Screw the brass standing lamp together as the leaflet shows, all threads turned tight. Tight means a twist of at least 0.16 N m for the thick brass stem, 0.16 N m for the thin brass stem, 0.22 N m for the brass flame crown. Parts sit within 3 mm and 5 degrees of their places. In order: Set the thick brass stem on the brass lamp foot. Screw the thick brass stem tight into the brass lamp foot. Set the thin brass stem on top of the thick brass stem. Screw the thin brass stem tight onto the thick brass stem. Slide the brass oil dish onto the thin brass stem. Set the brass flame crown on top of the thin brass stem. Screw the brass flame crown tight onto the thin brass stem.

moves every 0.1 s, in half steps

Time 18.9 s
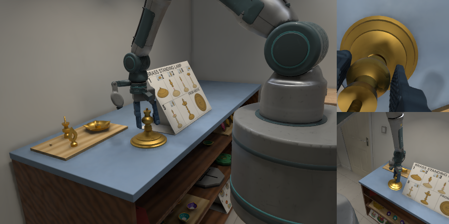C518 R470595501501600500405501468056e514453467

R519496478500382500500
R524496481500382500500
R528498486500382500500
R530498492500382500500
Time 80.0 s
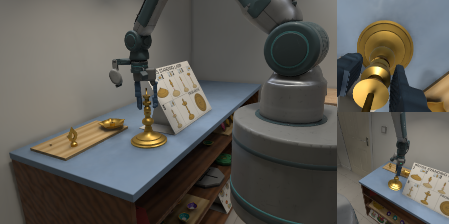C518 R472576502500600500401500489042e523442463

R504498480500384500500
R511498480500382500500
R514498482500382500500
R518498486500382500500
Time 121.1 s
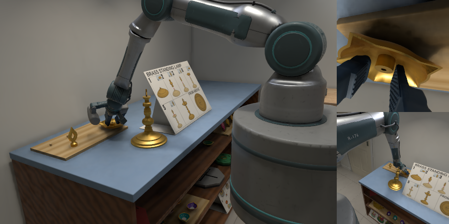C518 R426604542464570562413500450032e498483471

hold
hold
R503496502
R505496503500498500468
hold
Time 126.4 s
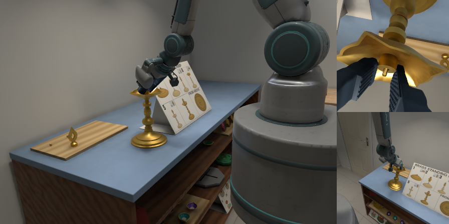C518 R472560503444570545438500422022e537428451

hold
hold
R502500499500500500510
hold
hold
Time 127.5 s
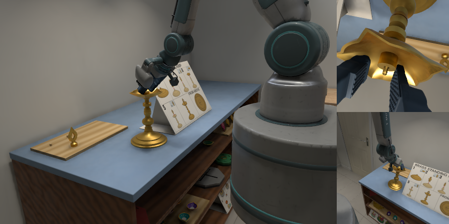C518 R471558503444570545438500422032e539427450

R473454488511472478500
R449474483515456464500
R420492477504454457500
R403500476493458457500
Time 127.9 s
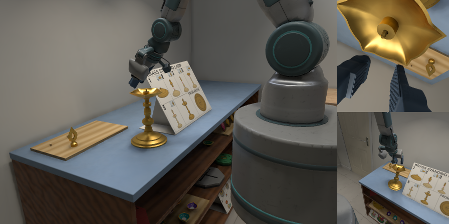C518 R464552501447576538457515411032e540425445

R402502473493456456500
R412504472497448457500
R426508473505434458500
R440512481509422461500
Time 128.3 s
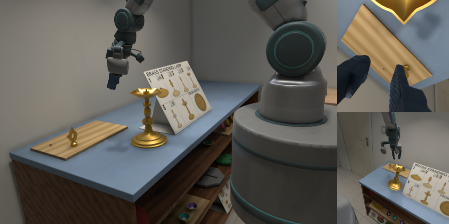C518 R443554495466592519502521402032e528432448

R447516485510418462500
R441520488507422467497
R425534484501434473500
R412548483497446476496
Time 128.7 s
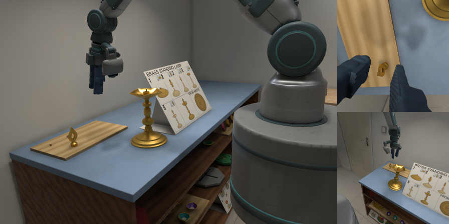C518 R430559492482598509557518420029e513444451

R410562483496452478500
R416564485497456482500
R431558488496462484500
R444546493495470488500
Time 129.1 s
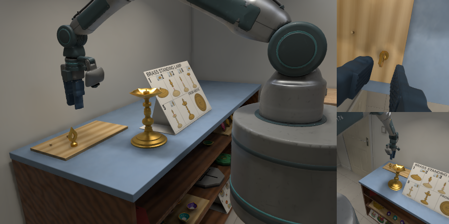C518 R412572489496600502581504442028e495468454

R462532496497478492497
R478520495499486498500
R492506498500494500500
hold
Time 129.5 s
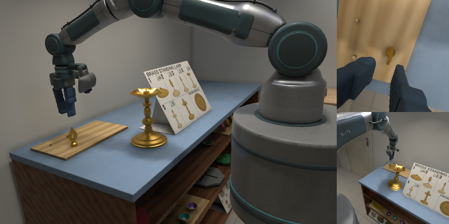C518 R406577488500600500587500451025e490481455

hold
hold
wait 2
R504496500
hold
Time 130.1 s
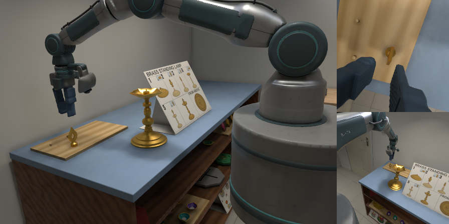C518 R406577488500600500587500451025e490481455

hold
R503518501
R503540501
R504560500
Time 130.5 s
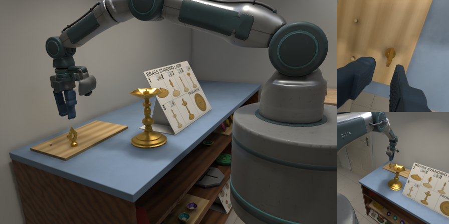C518 R406581488500600500587500451025e489484455

R504564500
R504558500
R503548501
R503542501
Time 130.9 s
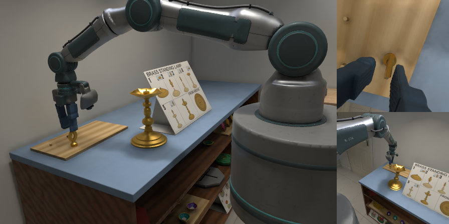C518 R406593489500600500587500451025e487491456

R504540500
R504536500
R503526501
R504514500
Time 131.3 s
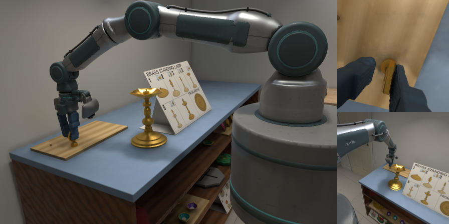C518 R406601489500600500587500451025e486496457

R504504500
hold
hold
R500496500501502502491
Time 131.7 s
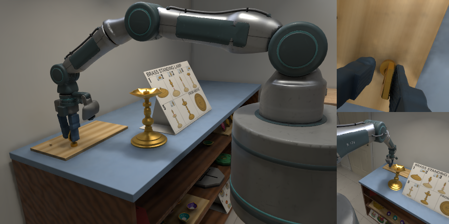C518 R406602489500600500587500451025e486496457

R496496500499502503475
hold
hold
hold
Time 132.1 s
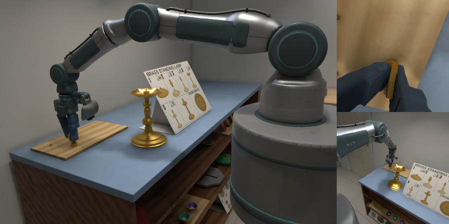C518 R405602489499600500587500450007e486497457

R503494501
R503482501
R504464500
R510438501
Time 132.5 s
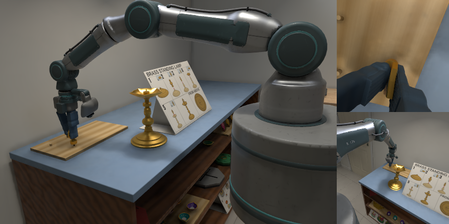C518 R405598489499600500587501450006e486495457

R520418502500504500500
R546406508500514500500
R574404512499524498500
R591404516499530498500
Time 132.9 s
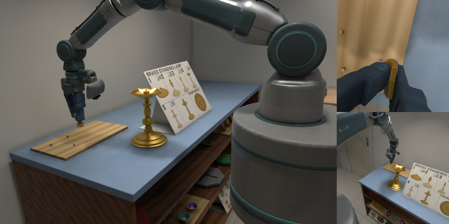C518 R416580491499600500580501441006e493475456

R595404516499532498500
R594408515499532498500
R594408515499532499500
R595408516500532497500
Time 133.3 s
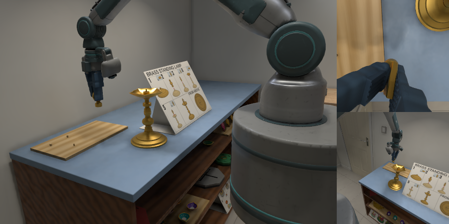C518 R434562494498600500565501424006e507453456

R596408516500532497500
R602418517500534497500
R608432520498534499500
R617456521498528499500
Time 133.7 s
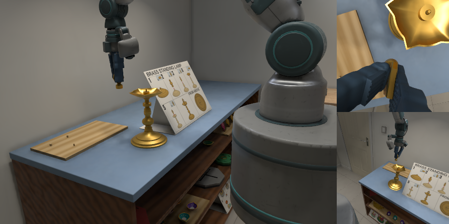C518 R455547498498600500546501411006e524437453

R618478521499520497500
R607494518499516497500
R588502515499514497500
R556510510
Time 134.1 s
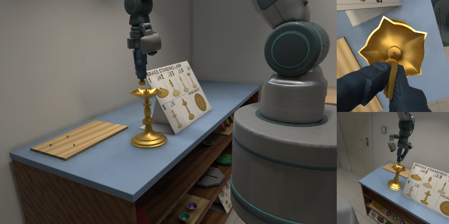C518 R475546501499600500535500406006e536429452

R532514506501504498500
R513510500
hold
R503498497
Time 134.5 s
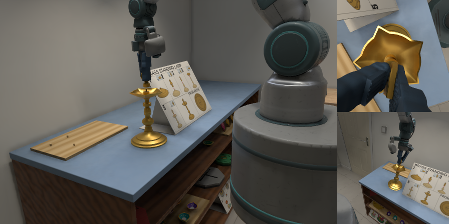C518 R477548502500600500535500406006e537429453

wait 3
R501498498
R499498497
hold
hold
